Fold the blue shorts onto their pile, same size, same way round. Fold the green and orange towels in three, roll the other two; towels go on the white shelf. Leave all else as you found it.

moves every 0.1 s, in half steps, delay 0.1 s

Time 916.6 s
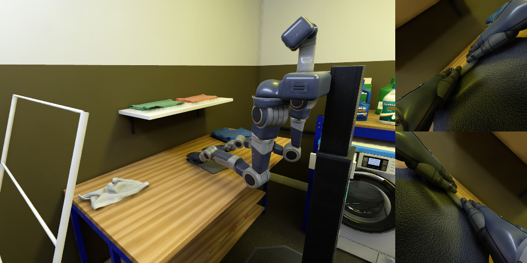C516 R522648577472594519421466551029t556604575i527644597m505653602r482645598l460622585e629615523 L496648555484594531542535416030t556396574i527356597m505347602r482355598l460377585e559614453

R512498486 L510498487
R512496486 L512496486
R510494487 L512494486
R510492487 L512492486
R512494486 L512492486
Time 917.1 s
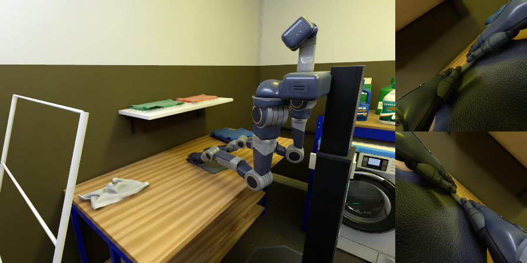C516 R525647574472594519421466551029t556604575i527644597m505653602r482645598l460622585e631616519 L499647552484594531542535416030t556396574i527356597m505347602r482355598l460377585e561615449

R513494488 L513494488
R512494486 L512494489
R510494487 L510496487
R507496490 L509498488
R507498492 L507498492
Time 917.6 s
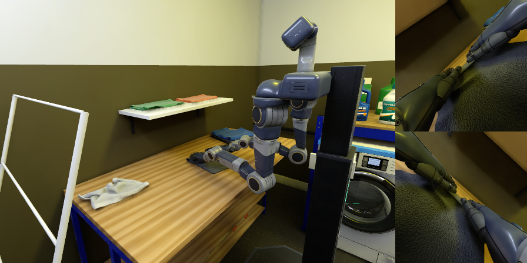C516 R528646571472594519421466551029t556604575i527644597m505653602r482645598l460622585e634616516 L502646549484594531542535416030t556396574i527356597m505347602r482355598l460377585e562615445

L505498496
hold
hold
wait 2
R503494498499500498500 L500494497497500500500
R506490498498500497500 L501490494494500499500
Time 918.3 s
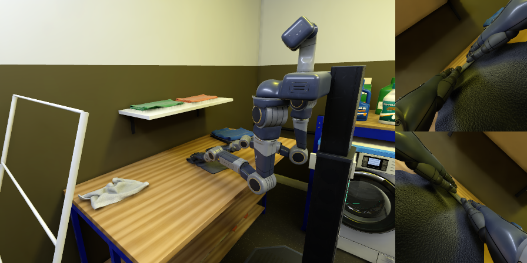C516 R528646570472594519421466551029t556604575i527644597m505653602r482645598l460622585e634616515 L503646548485594531542535416030t556396574i527356597m505347602r482355598l460377585e562615445

R508488497495502494500 L502488493493498498500
R508486497494502492500 L501488492492498496500
R508490497494502492500 L502490493491498494500
R506496495496502491500 L502494493491498494500
R505502496 L504502495
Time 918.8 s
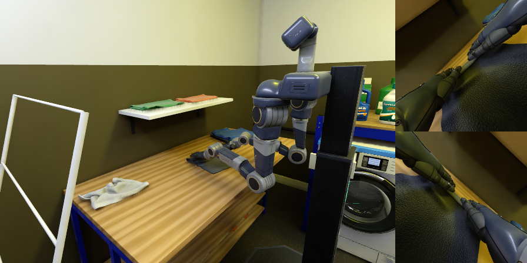C516 R530644570479597514420474554029t556604575i527644597m505653602r482645598l460622585e632616518 L503643546488596523545527415030t556396574i527356597m505347602r482355598l460377585e561615448

R505510496499500498500 L504510495
R505510494 L505510494
R505504494 L507504492
R507502492 L507500492500500500500
R508500491 L508500491
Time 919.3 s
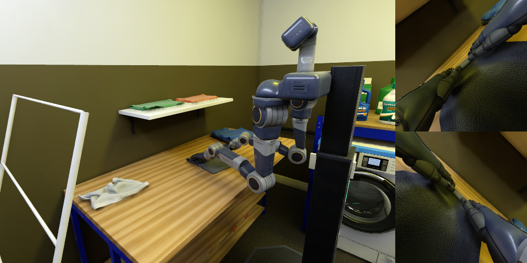C516 R531646569480597514420476554029t556604575i527644597m505653602r482645598l460622585e633616516 L504645545488597522545525414030t556396574i527356597m505347602r482355598l460377585e562615446

R510498490 L510500490
R512498489 L510500487
R510498487 L510498487
R510498487 L510498487
R509498488 L510498490
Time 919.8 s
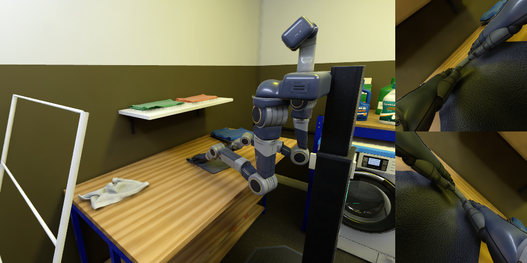C516 R534645566480597514420476554029t556604575i527644597m505653602r482645598l460622585e636616513 L506645542488597522545525414030t556396574i527356597m505347602r482355598l460377585e563616442

R508500491 L508498491
hold
hold
R502498499
hold
L502498499
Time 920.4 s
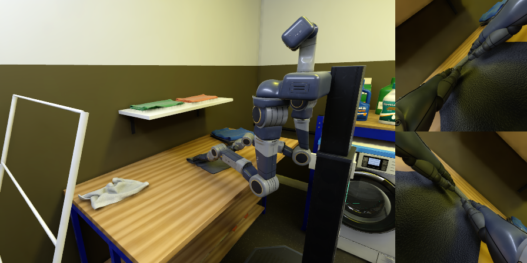C516 R535645564480597514420476554030t556604575i527644597m505653602r482645598l460622585e636616511 L508645541488597522545525414030t556396574i527356597m505347602r482355598l460377585e563616440

hold
L503498498
R505498496 L504498495
R507496492 L505498494
R508496491 L508496491
R509498488 L510494490
R510496490 L510496490
